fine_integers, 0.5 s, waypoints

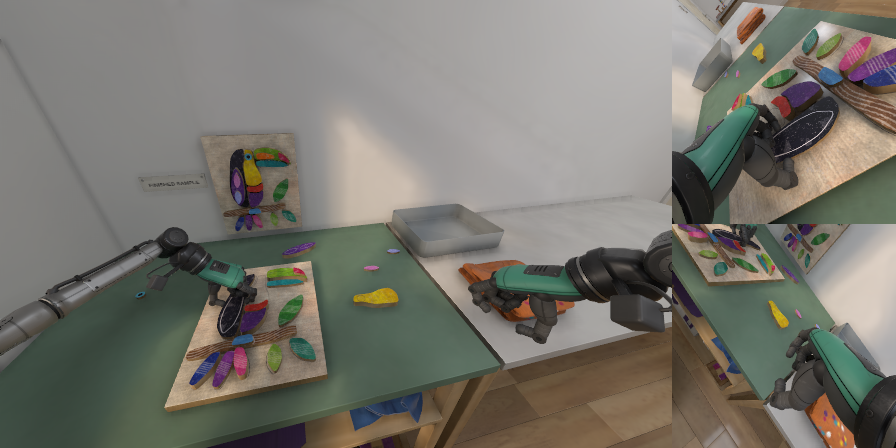R 435 -270 949, 0 0 -100, 77 64 0, 23, tips 17 21 107, 16 73 107, 6 43 74, -10 41 66, -21 39 59. L 572 287 816, 0 0 -100, -15 99 0, 29, tips 16 -16 108, 16 -78 109, 6 -43 70, -10 -40 62, -21 -39 56. Base. Camera 167 3 1287, 87 4 -48, 4 -100 -1
43469,-27027,94904,-13256,-28444,-16,2284,1661,2058,10691,1647,7335,10748,635,4350,7435,-971,4071,6566,-2148,3878,5941,57203,28684,81557,-2402,31323,22,2939,1564,-1627,10795,1575,-7782,10852,614,-4350,7034,-979,-4014,6217,-2110,-3905,5626,0,0,0

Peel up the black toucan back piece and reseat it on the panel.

43507,-27006,94890,-13255,-28441,-8,2310,1657,2012,10687,1623,7318,10739,637,4343,7380,-974,4071,6523,-2148,3882,5928,57218,28588,84062,-2382,31356,76,1439,1565,-1859,10806,1570,-7525,10869,616,-4353,6581,-970,-4118,5869,-2070,-4037,5287,2,1,1
